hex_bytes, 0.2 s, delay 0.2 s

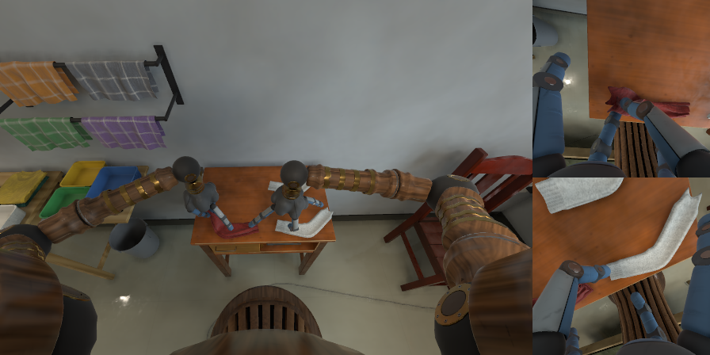R 79 772 361, 0 100 0, 29 0 -96, 60, tips 0 -40 179, 146 0 157, 0 40 179, -146 0 157. L -242 787 389, 2 100 -1, 59 0 80, 1, tips 0 11 182, 119 0 175, -1 -10 183, -119 0 175. Base. Head 0 54. Camera 862, 0 81 58, 100 0 0

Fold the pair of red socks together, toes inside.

800800800800800800B1A8008008008008008008008008008008008007868007D47F18807F4FFF80080C80B80B8007F38007F380D7F17FD7F0800800800800800
